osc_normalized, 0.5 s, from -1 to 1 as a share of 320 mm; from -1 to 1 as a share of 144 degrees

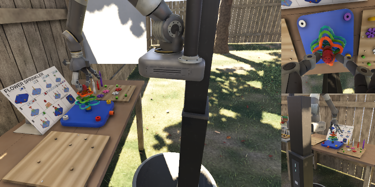R 537 86 187, 0 0 -100, 1 -100 0, 38, tips 0 -32 176, 30 123 158, 0 30 178, -30 123 158. Base. Camera -104 833 559, 32 -84 -43, -94 -33 -5

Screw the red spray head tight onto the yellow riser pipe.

[0.002, 0.004, 0.000, 0.001, 0.000, 0.447, 0.51, 0.000, 0.000, 0.000, 0.000, 0.000, 0.000, 0.000, 0.000, 0.000, 0.000, 0.000, -0.001, 0.000, 0.000, 0.000]
